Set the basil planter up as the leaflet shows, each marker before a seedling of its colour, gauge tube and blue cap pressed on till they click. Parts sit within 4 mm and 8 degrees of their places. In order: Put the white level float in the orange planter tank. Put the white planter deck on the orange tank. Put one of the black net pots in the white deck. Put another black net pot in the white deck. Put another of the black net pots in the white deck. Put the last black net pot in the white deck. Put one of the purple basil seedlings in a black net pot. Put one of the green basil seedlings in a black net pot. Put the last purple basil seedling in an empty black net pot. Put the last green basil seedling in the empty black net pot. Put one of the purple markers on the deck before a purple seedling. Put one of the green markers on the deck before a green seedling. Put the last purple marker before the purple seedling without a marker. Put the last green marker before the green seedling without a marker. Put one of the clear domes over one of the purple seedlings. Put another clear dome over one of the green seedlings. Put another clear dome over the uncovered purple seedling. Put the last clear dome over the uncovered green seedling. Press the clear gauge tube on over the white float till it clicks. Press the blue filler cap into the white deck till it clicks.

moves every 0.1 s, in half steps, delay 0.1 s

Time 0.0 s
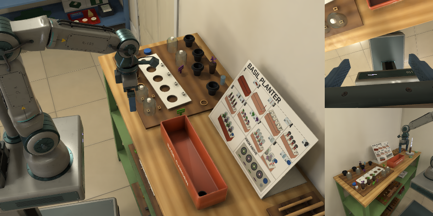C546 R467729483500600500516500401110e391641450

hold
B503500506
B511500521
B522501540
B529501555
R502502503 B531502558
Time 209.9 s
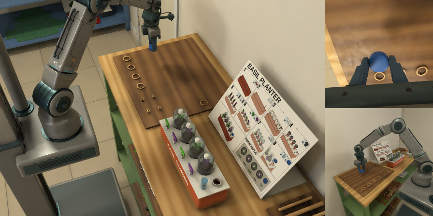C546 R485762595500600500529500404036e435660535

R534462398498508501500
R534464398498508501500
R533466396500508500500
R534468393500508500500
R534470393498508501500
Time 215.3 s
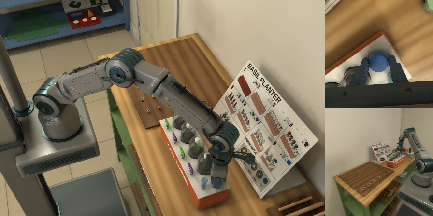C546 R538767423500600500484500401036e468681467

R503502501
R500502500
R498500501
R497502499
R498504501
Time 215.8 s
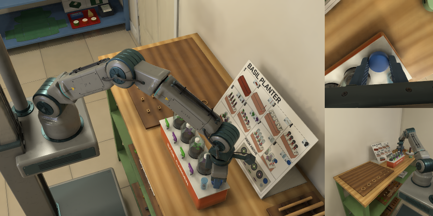C546 R538767423500600500484500401036e468681467

R500506500
R500504500
R500502500
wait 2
R500504500
R500506500
R500508500
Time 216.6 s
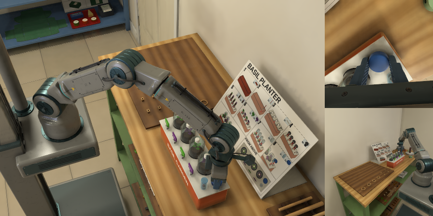C546 R539768423500600500484500401036e469681467

R498510501
hold
R498510501500500500500
hold
hold
R500512500
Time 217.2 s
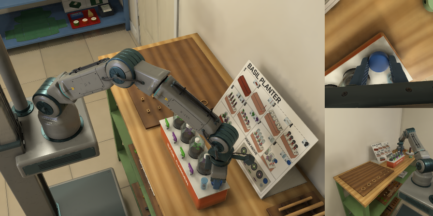C546 R539768423501600500484500401036e468681467

hold
R500512500
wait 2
R498506501
R498502501500500500514
R498500501500500500510
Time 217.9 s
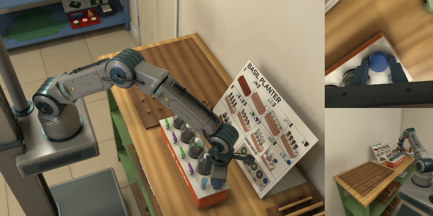C546 R539769423500600500484500401036e468681467

hold
hold
R500496500
R500472500
R500444500500498500500
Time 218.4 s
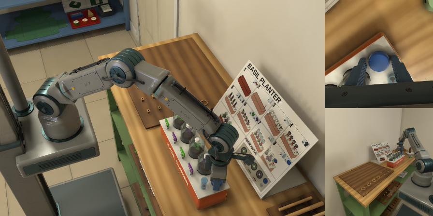C546 R538767423500600500484500401046e468680467

R498416501500492500500
R496400505501484502517
R490392510501478502500
R484394516500474500528
R473400525500472500500
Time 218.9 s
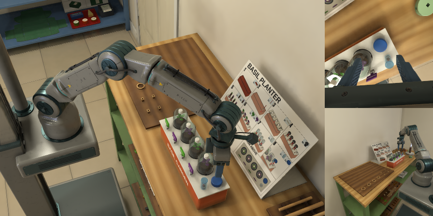C546 R536741425500600500499500400080e461672469

R461406533500470500510
R450416545500470500500
R441428554500470500500
R433450564501472502500
R431474565501474502500
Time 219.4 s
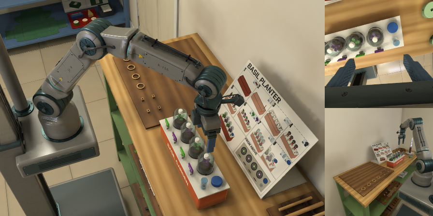C546 R523721437501600500526500403090e445657477

R442500552501480502500
R461516533500488500500
R484518516501494502500
R494508506
hold
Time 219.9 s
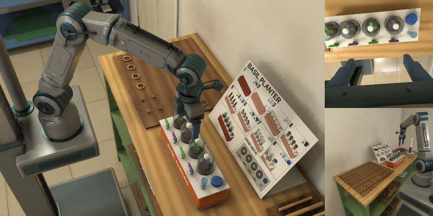C546 R514723445500600500536500407090e435651481

hold
hold
R502500499
hold
hold
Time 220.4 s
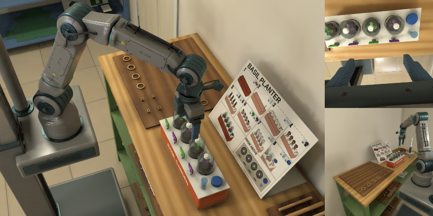C546 R514723445500600500536500407090e436651481

hold
hold
hold
hold
hold
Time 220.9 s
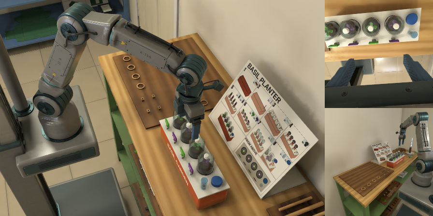C546 R514723445500600500536500407090e436651481

done
